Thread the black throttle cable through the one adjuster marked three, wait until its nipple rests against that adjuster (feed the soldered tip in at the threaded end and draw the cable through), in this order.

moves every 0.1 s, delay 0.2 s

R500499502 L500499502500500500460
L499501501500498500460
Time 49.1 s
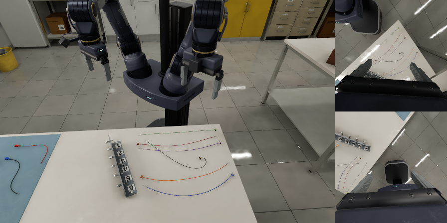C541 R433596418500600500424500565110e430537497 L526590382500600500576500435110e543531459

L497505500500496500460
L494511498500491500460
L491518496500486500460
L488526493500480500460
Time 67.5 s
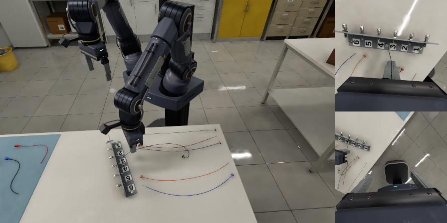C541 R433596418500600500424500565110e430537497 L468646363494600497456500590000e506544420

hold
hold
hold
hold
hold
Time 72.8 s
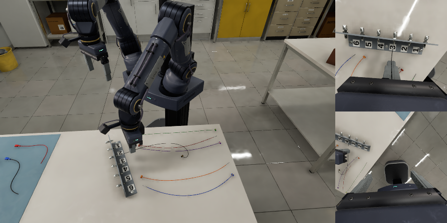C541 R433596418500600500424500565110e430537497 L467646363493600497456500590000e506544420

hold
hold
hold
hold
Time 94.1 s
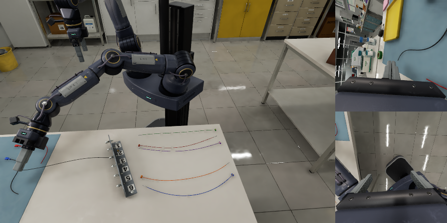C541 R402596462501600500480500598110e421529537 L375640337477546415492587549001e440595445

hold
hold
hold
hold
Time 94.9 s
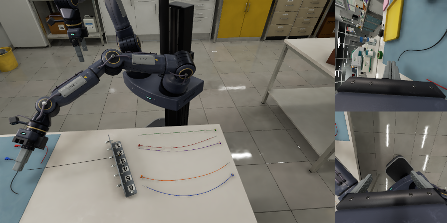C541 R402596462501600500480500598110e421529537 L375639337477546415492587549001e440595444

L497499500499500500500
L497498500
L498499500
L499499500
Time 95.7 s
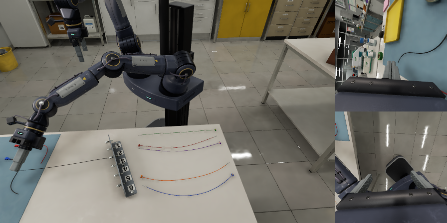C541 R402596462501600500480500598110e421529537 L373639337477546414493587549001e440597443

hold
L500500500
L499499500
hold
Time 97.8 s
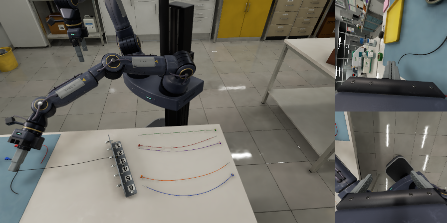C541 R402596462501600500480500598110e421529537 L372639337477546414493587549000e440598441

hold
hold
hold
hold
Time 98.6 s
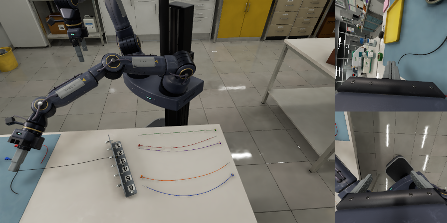C541 R402596462501600500480500598110e421529537 L372639337477546414493587549000e440598441

hold
hold
hold
hold
hold
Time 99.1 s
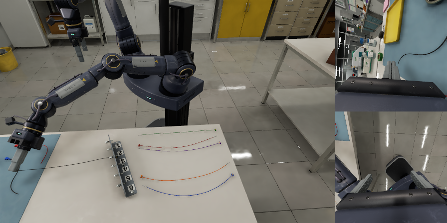C541 R402596462501600500480500598110e421529537 L372639337477546414493587549000e440598441

hold
hold
hold
hold
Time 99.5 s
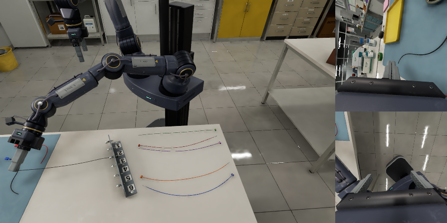C541 R402596462501600500480500598110e421529537 L372639337477546414493587549000e440598441

hold
hold
hold
hold
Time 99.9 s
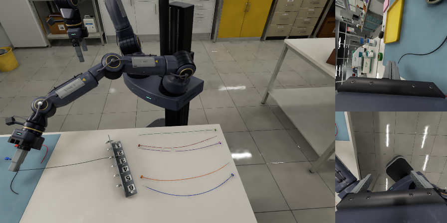C541 R402596462501600500480500598110e421529537 L372639337477546414493587549000e440598441

hold
hold
hold
hold
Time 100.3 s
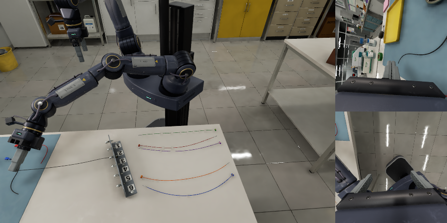C541 R402596462501600500480500598110e421529537 L372639337477546414493587549000e440598441

hold
hold
hold
hold
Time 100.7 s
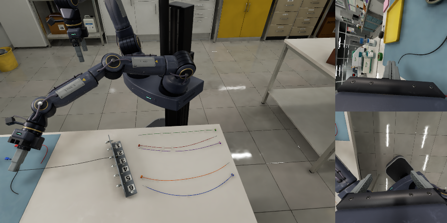C541 R402596462501600500480500598110e421529537 L372639337477546414493587549000e440598441

hold
hold
hold
hold
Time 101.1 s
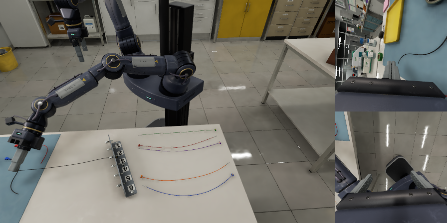C541 R402596462501600500480500598110e421529537 L372639337477546414493587549000e440598441

hold
hold
hold
hold
hold
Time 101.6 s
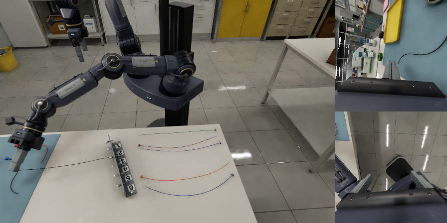C541 R402596462501600500480500598110e421529537 L372639337477546414493587549000e440598441

hold
hold
hold
hold
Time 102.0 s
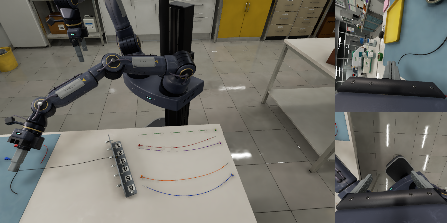C541 R402596462501600500480500598110e421529537 L372639337477546414493587549000e440598441

hold
hold
L501502502501501499500
L502506503503502497500
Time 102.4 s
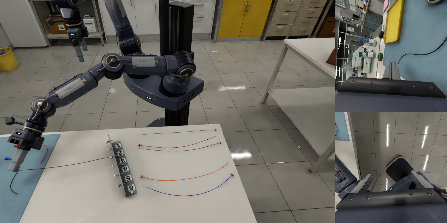C541 R402596462501600500480500598110e421529537 L372639337477546414493587549000e440598441

L504510504504503495500
L505513505505504494500
L503514505506504493500
L502514504506504493500
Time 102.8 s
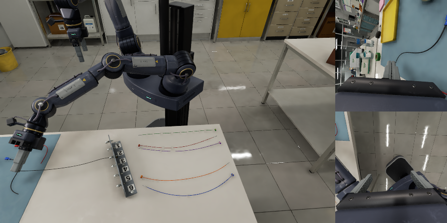C541 R402596462501600500480500598110e421529537 L372642338477550417498585552000e441597441

L501511504505503494500
L502507503504502496500
L501503502
hold
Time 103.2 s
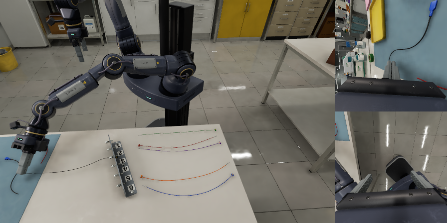C541 R402596462501600500480500598110e421529538 L373648339478559422509580559000e442597437

hold
hold
hold
L501499501500500500522
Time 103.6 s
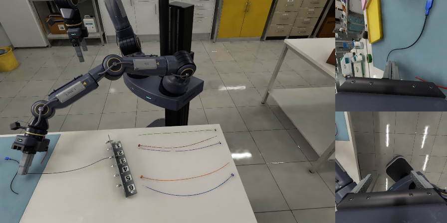C541 R402596462501600500480500598110e421529538 L373649340478561424511579560000e442597436

hold
hold
hold
hold
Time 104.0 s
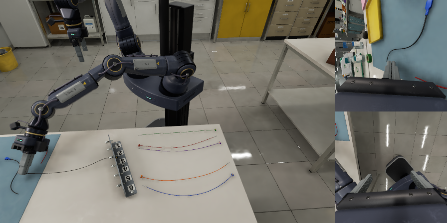C541 R402596462501600500480500598110e421529538 L373649340479561424511579560001e442597436

hold
hold
L502497503
L503494506
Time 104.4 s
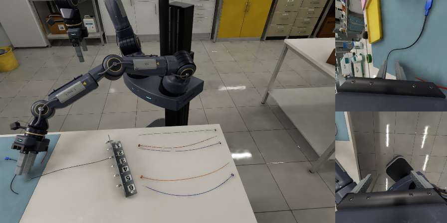C541 R402596462501600500480500598110e421529538 L373649340479561424511579560022e442597436

L504486511
L505479515
L505472517
L505470515
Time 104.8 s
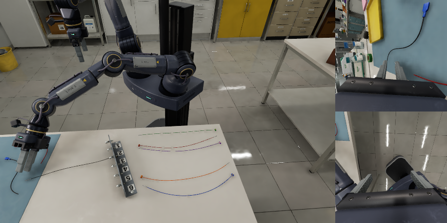C541 R402596462501600500480500598110e421529538 L374647342479561424511579560022e442593440

L504475511
L503483507
L503491504
hold
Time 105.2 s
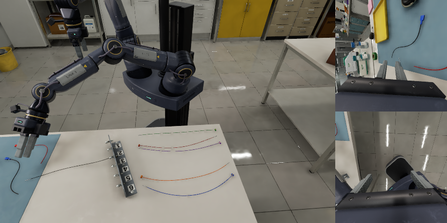C541 R402596462501600500480500598110e421529537 L375635349478561424511579560022e443583447

hold
hold
hold
hold
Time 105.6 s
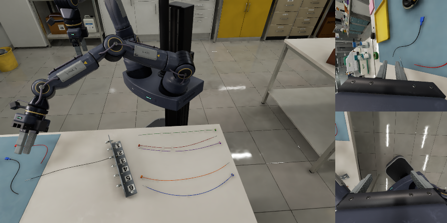C541 R402596462501600500480500598110e421529537 L375633350478561424511579560022e443581448

hold
hold
hold
hold
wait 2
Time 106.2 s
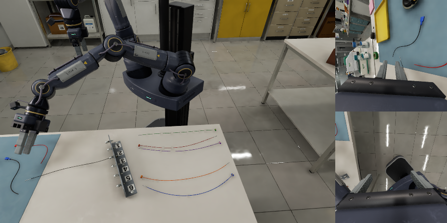C541 R402596462501600500480500598110e421529537 L375633349479561424511579560022e443581448

L501499500
L502499500500500500494
L508498502502498501500
L516497504505497501500
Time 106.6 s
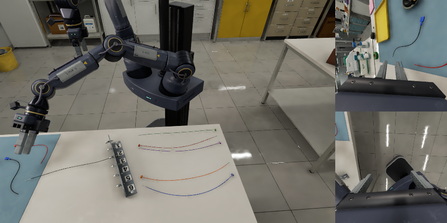C541 R402596462501600500480500598110e421529537 L375633349479561424511579560022e443581448

L530495506509495502500
L543493508514492503500
L552492511517490503500
L555492512518490503500
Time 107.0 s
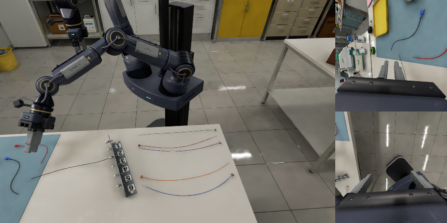C541 R402596462501600500480500598110e421529537 L385632351482568429505573568016e446574449

L557492512519489503500
L557493511519489503500
L557496508520489503500
L556499505520489503500
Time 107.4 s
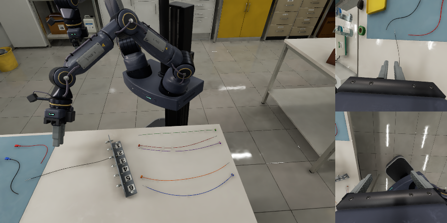C541 R402596462501600500480500598110e421529537 L408629356487584447489552585016e459556447

L556502501521488503500
L553504499520489503500
L552505499518489505500
L547506500515491508500
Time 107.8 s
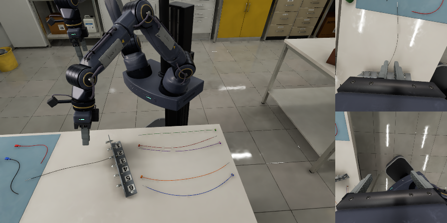C541 R402596462501600500480500598110e421529537 L432629358489596473472523593016e474546439

L540508501508494514500
L532510502500497520500
L524512505494499525500
L518512505490500526500
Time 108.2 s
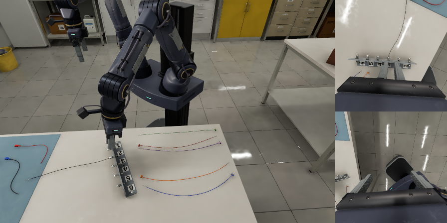C541 R402596461501600500480500598110e421529537 L451633358474596487460502592016e490541431

L512510504489500523500
L507509502491499519500
L506510501492500517500
L503510501492500517500
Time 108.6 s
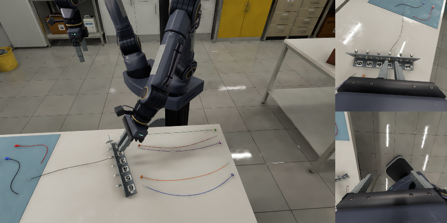C541 R402596462501600500480500598110e421529537 L458638360443578475459500591016e515538427

L500511501492500517500
L499512499492500517500
L497510497494500513500
L496508497495500509500
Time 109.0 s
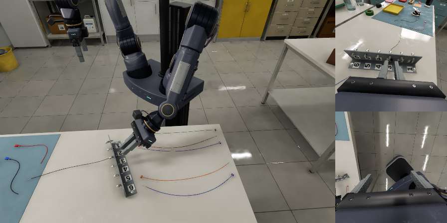C541 R402596461501600500480500598110e421529537 L459643361426558467459500591016e528544418

L496505499497500505500
L497503500
L498500500
hold
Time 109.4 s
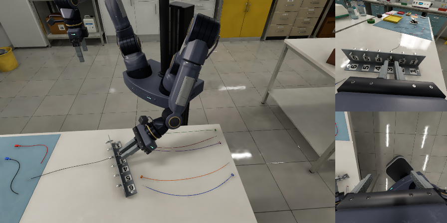C541 R402596461501600500480500598110e421529537 L457647359420547464459500591016e529551410

hold
hold
hold
hold
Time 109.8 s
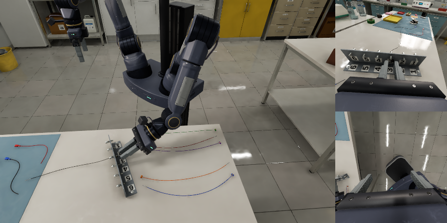C541 R402596461501600500480500598110e421529537 L457647359420547464459500591016e529551410

hold
L500500502
hold
hold
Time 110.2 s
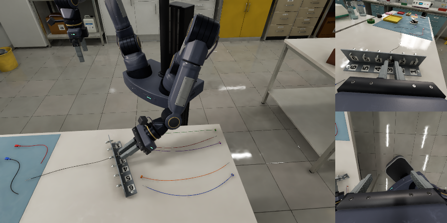C541 R402596461501600500480500598110e421529537 L457647359420547464459500591016e529551410

L500499501
hold
hold
L499499501503500501500
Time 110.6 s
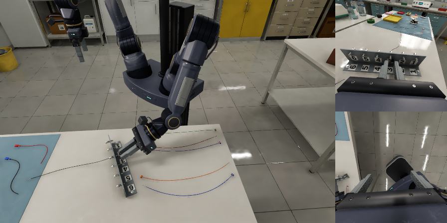C541 R402596461501600500480500598110e421529537 L457647359420547464459500591016e529551410

L499500502508501501500
L499502502513501501500
L499503503518501501500
L498503503520502501500
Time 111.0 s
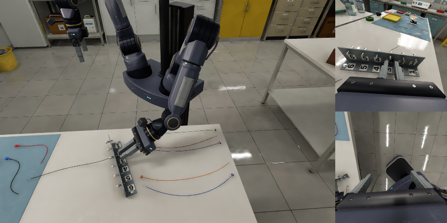C541 R402596461501600500480500598110e421529537 L456648359419549468460492591016e529552410

L498502503519502502500
L498502502518502502500
L498502502516502501500
L496501501511501501500
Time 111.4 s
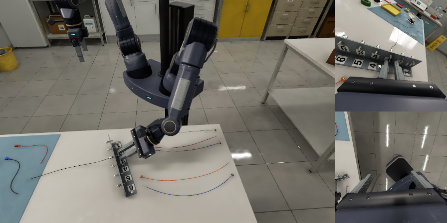C541 R402596461501600500480500598110e421529537 L456649360417554485462465586016e527553408

L494501501506500501500
L495500500
L496499499
L497499499
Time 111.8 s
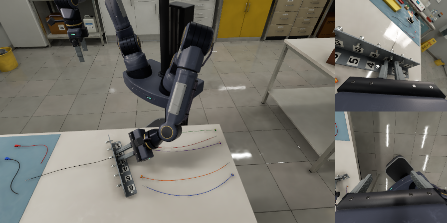C541 R402596461501600500480500598110e421529537 L454650360416554494464453581016e524556405

L497499500
hold
hold
hold
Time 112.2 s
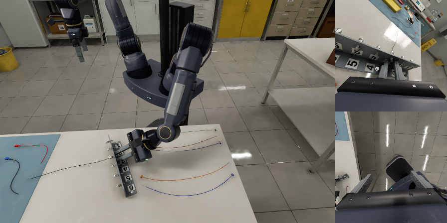C541 R402596461501600500480500598110e421529537 L452650359416554494464453581016e524556405

L500499501500500500494
hold
hold
hold
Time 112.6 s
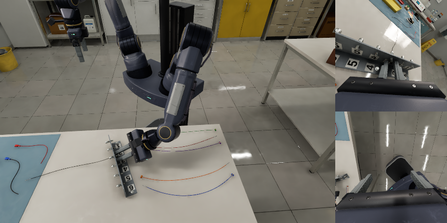C541 R402596461501600500480500598110e421529537 L452650359416554494464453580016e524556405

L500499501499500500496
hold
L500499501500500500497
hold
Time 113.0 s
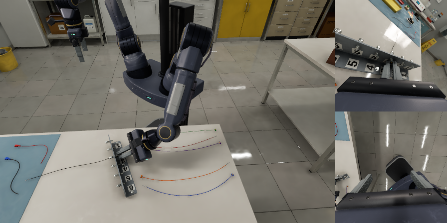C541 R402596461501600500480500598110e421529537 L452650359416554494464453581006e524556405

hold
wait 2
L501499502500500500504
L503499503
L505499503
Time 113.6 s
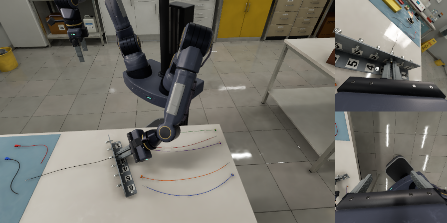C541 R402596461501600500480500598110e421529537 L452650359416554494464453581005e524556405

L505499503
L505499503
L505499503500500499500
L505499503500501498500
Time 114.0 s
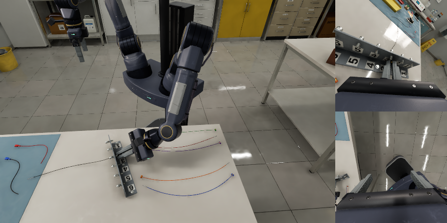C541 R402596461501600500480500598110e421529537 L454650360416554494464453581005e524555405

L505499503502503496500
L505500503504505492500
L505500502505507488500
L504499502505507487500
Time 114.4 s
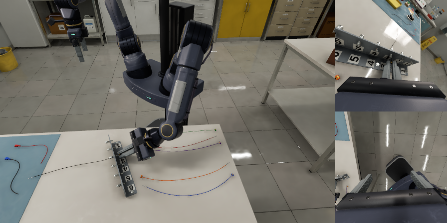C541 R402596461501600500480500598110e421529537 L456650361418558498464453581005e524554406

L504499502505507487500
L504500499505507486504
L502498500505507486500
L502497501505507486504
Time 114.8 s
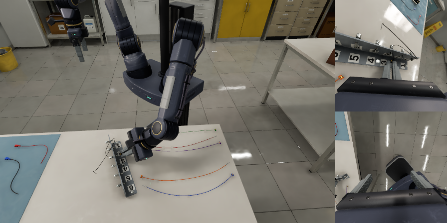C541 R402596462501600500480500598110e421529537 L458650361431571511464453581004e517553408

L503497500505506488500
L502497500504505491500
L501498501502504495500
L501498501
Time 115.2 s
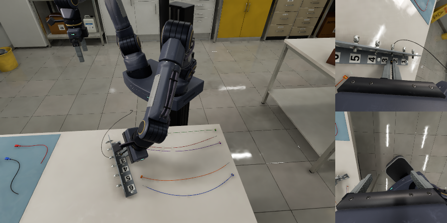C541 R402596461501600500480500598110e421529537 L458650362447582524463453580005e509554407

L501498500500500499500
hold
hold
hold
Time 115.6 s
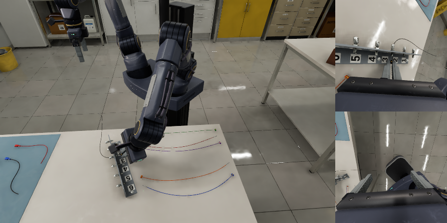C541 R402596461501600500480500598110e421529537 L458649361451583526464453581005e507555407

hold
L500498501
hold
hold
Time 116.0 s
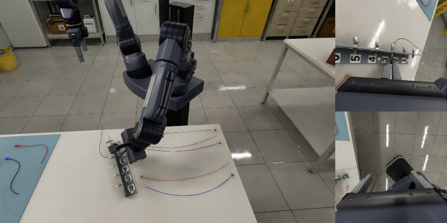C541 R402596461501600500480500598110e421529537 L458649361451583526463453581005e506555407

hold
hold
hold
hold
